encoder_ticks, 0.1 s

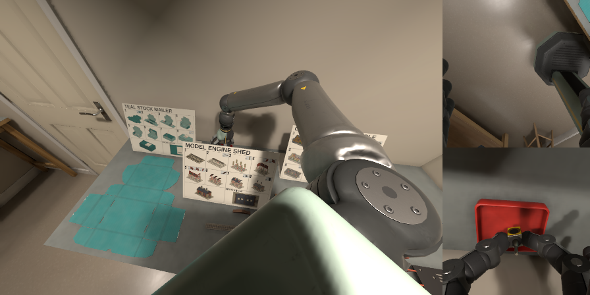R joints 92 47 -123 78 -55 4 64, 597 -394 79, 11 -1 -99, 52 86 4, 8, tips 0 -15 144, 23 83 143, 0 11 146, -23 79 145. L joints 12 146 -26 128 -48 37 -146, 317 483 384, 0 0 -100, 0 -100 0, 126, tips 0 76 145, 23 -74 147, 0 -74 147, -23 -74 147. Torso joints 866. Base. Head -34 49. Camera 119 -44 740, 54 -37 -75, -57 -82 0
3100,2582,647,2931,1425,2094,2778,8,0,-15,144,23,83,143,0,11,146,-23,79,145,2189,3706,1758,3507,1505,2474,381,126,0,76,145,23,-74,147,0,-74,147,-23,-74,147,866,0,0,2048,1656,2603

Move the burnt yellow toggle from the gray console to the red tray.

3088,2576,647,2917,1434,2095,2773,0,0,-3,139,23,84,143,0,-6,138,-23,78,145,2189,3706,1758,3507,1505,2474,382,126,0,76,145,23,-74,147,0,-74,147,-23,-74,147,866,0,0,2048,1656,2603
